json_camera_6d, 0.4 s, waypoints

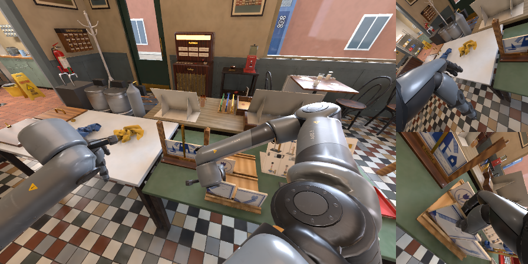R 95 237 627, 30 79 53, 15 -59 79, 2, tips 17 36 123, 24 55 124, 6 52 124, -13 50 121. L -321 111 453, 0 79 61, 53 52 -67, 96, tips 17 13 122, 29 -106 123, 6 -107 125, -18 -107 121. Base. Head -32 38. Camera 726, 0 -79 -61
{"right": {"position": [0.095, 0.237, 0.627], "rotation": [-0.942, 0.160, 0.296, 0.150, -0.590, 0.794], "gripper": 0.002, "thumb": [0.017, 0.036, 0.123], "index": [0.024, 0.055, 0.124], "middle": [0.006, 0.052, 0.124], "ring": [-0.013, 0.050, 0.121]}, "left": {"position": [-0.321, 0.111, 0.453], "rotation": [0.847, -0.325, 0.421, 0.532, 0.517, -0.670], "gripper": 0.096, "thumb": [0.017, 0.013, 0.122], "index": [0.029, -0.106, 0.123], "middle": [0.006, -0.107, 0.125], "ring": [-0.018, -0.107, 0.121]}, "base": [0.000, 0.000, 0.000], "head": [-0.561, 0.657]}

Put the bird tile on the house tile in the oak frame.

{"right": {"position": [0.049, 0.090, 0.611], "rotation": [-0.947, 0.170, 0.271, 0.129, -0.573, 0.809], "gripper": 0.000, "thumb": [0.022, 0.070, 0.105], "index": [0.022, 0.035, 0.114], "middle": [0.006, 0.041, 0.118], "ring": [-0.012, 0.044, 0.118]}, "left": {"position": [-0.321, 0.111, 0.453], "rotation": [0.847, -0.325, 0.421, 0.532, 0.518, -0.670], "gripper": 0.096, "thumb": [0.017, 0.013, 0.122], "index": [0.029, -0.106, 0.123], "middle": [0.006, -0.107, 0.125], "ring": [-0.018, -0.107, 0.121]}, "base": [0.000, 0.000, 0.000], "head": [-0.559, 0.658]}
